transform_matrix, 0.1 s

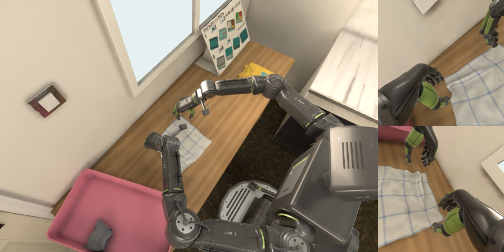R 635 -45 82, 2 1 -100, 76 64 2, 45, tips 15 17 124, 21 76 125, 4 76 125, -12 77 122, -27 79 109. L 636 154 81, 1 -2 -100, -100 4 -1, 44, tips 15 -18 125, 21 -76 126, 4 -77 125, -12 -75 122, -27 -78 110. Base. Camera 275 387 980, 30 -39 -87, -80 -60 -1
right matrix: -0.645 0.764 0.020 0.635 0.764 0.645 0.014 -0.045 -0.002 0.024 -1.000 0.082; gripper: 0.045; thumb: 0.015 0.017 0.124; index: 0.021 0.076 0.125; middle: 0.004 0.076 0.125; ring: -0.012 0.077 0.122; little: -0.027 0.079 0.109
left matrix: -0.044 -0.999 0.014 0.636 -0.999 0.044 -0.022 0.154 0.021 -0.015 -1.000 0.081; gripper: 0.044; thumb: 0.015 -0.018 0.125; index: 0.021 -0.076 0.126; middle: 0.004 -0.077 0.125; ring: -0.012 -0.075 0.122; little: -0.027 -0.078 0.110
base: 0.000 0.000 0.000

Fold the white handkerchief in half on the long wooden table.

right matrix: -0.645 0.764 0.014 0.615 0.764 0.645 0.014 -0.049 0.002 0.020 -1.000 0.094; thumb: 0.014 0.016 0.124; index: 0.021 0.077 0.125; middle: 0.005 0.076 0.125; ring: -0.012 0.077 0.121
left matrix: -0.046 -0.999 0.007 0.616 -0.999 0.046 -0.021 0.158 0.021 -0.008 -1.000 0.094; gripper: 0.045; thumb: 0.015 -0.017 0.124; index: 0.021 -0.076 0.125; ring: -0.012 -0.078 0.122; little: -0.028 -0.079 0.109
